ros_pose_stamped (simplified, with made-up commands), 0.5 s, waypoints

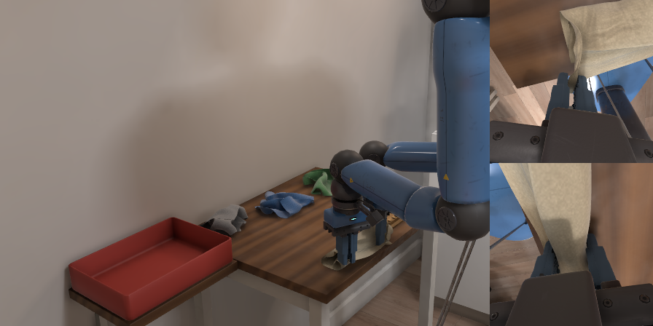R 387 -42 16, 0 0 -100, 100 3 0, 36. L 343 137 49, 0 0 -100, -41 -91 0, 10. Base. Camera -336 1121 702, 67 -66 -33, -71 -70 -5
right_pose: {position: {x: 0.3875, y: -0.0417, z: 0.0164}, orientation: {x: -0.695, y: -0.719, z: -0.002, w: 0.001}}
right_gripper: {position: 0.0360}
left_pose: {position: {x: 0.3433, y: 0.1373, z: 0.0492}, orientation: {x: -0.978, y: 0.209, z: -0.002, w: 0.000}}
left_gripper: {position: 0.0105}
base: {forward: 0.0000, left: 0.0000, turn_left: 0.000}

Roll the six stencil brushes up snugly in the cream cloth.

right_pose: {position: {x: 0.3876, y: -0.0419, z: 0.0160}, orientation: {x: -0.694, y: -0.720, z: -0.002, w: 0.000}}
right_gripper: {position: 0.0347}
left_pose: {position: {x: 0.3420, y: 0.1383, z: 0.0465}, orientation: {x: -0.982, y: 0.191, z: -0.002, w: 0.000}}
left_gripper: {position: 0.0079}
base: {forward: 0.0001, left: 0.0000, turn_left: 0.000}
